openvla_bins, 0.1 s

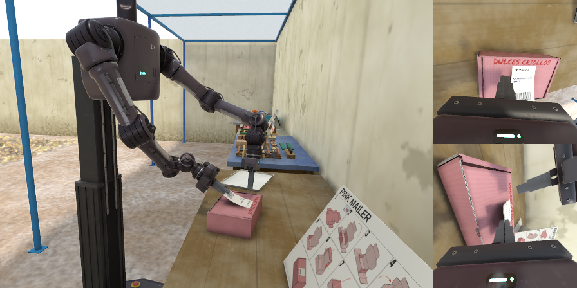R 41 196 1106, 81 56 -18, 49 -81 -32, 0. L 143 180 1141, -11 99 -5, -30 -8 -95, 0. Base. Camera 520, 2 -98 -19

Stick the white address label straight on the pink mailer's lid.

127 131 129 128 128 128 1 123 134 117 128 128 128 0 128 128 128
